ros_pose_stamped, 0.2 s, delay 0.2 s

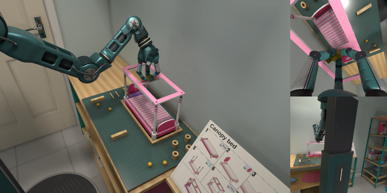R 578 -157 273, 2 -1 -100, -25 97 -2, 12, tips 0 -14 152, 11 6 151, -14 8 152. Base. Camera -4 -702 790, 56 54 -62, 70 -71 2
pose: {position: {x: 0.5779, y: -0.1573, z: 0.2726}, orientation: {x: -0.129, y: 0.992, z: -0.008, w: 0.009}}
gripper: {position: 0.0122}
thumb: {thumb_x: 0.0000, thumb_y: -0.0144, thumb_z: 0.1518}
index: {index_x: 0.0112, index_y: 0.0065, index_z: 0.1511}
middle: {middle_x: -0.0137, middle_y: 0.0079, middle_z: 0.1520}
base: {forward: 0.0000, left: 0.0000, turn_left: 0.000}

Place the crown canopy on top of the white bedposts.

pose: {position: {x: 0.5781, y: -0.1573, z: 0.2592}, orientation: {x: -0.128, y: 0.992, z: -0.008, w: 0.010}}
gripper: {position: 0.0000}
thumb: {thumb_x: 0.0000, thumb_y: -0.0084, thumb_z: 0.1489}
index: {index_x: 0.0073, index_y: 0.0035, index_z: 0.1489}
middle: {middle_x: -0.0068, middle_y: 0.0009, middle_z: 0.1480}
